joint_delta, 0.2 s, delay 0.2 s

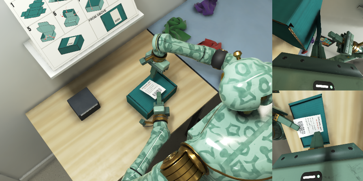R joints 58 10 -46 89 106 -135 11, 492 -21 155, -3 26 -97, 99 10 -1, 0. L joints 24 38 -71 120 118 39 -10, 407 10 111, 76 -63 -13, 18 2 98, 0. Torso joints 325. Base. Camera 27 419 1253, 37 -27 -89, -63 -78 -3

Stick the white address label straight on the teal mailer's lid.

R440436510410331598371501 L479488512462455470550499 B500500500
